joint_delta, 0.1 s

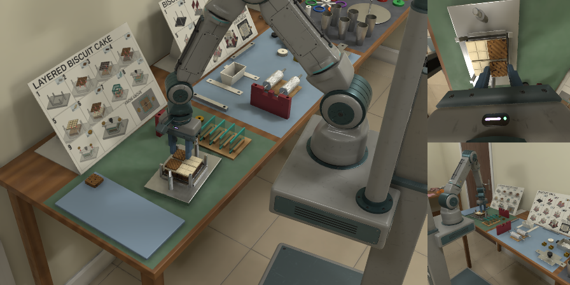R joints -3 36 15 120 -21 26 -55, 478 116 868, 0 0 -100, 100 -2 0, 39. Torso joints 555. Base. Camera -145 1244 1982, 32 -70 -64, -91 -42 1

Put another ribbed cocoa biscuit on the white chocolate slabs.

R496504497501498494503495 B500500500
